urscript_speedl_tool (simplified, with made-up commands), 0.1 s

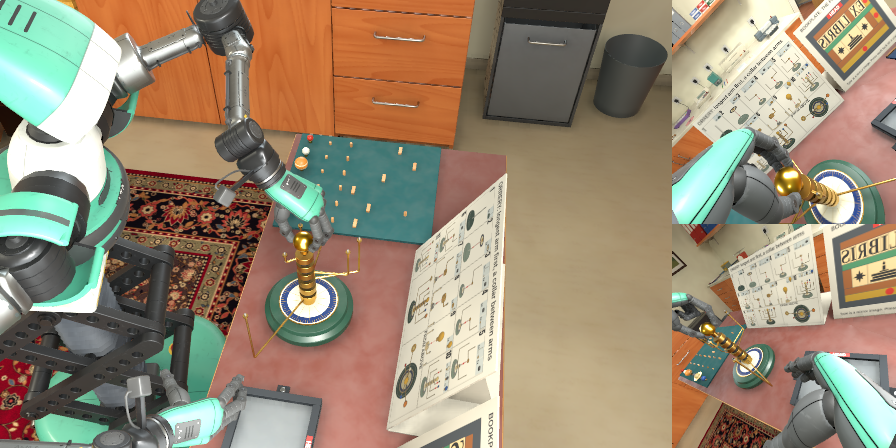R -233 946 519, -14 48 87, 96 27 1, 96, tips 15 -12 123, 21 106 124, 4 106 125, -13 107 122, -28 104 102. L -77 895 767, 1 100 1, -94 1 35, 29, tips 16 -24 124, 24 -67 125, 6 -68 126, -10 -40 59, -21 -40 53. Base. Camera 1869, -2 74 67, 100 2 0

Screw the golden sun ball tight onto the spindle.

right: speedl(in_tool([0.000, 0.000, 0.000, 0.00, 0.00, 0.00]), a=5)
right: rq_move(0)
right: set_thumb([0.000, 0.000, 0.000])
right: set_index([0.000, 0.000, 0.000])
right: set_middle([0.000, 0.000, 0.000])
right: set_ring([0.000, 0.000, 0.000])
right: set_little([0.000, 0.000, 0.000])
left: speedl(in_tool([0.005, -0.008, 0.009, 0.03, -0.01, 1.89]), a=5)
left: rq_move(219)
left: set_thumb([0.000, 0.000, 0.000])
left: set_index([0.000, 0.000, 0.000])
left: set_middle([0.000, 0.000, 0.000])
left: set_ring([0.000, 0.000, 0.000])
left: set_little([0.000, 0.000, 0.000])
set_base([0.000, 0.000, 0.00])
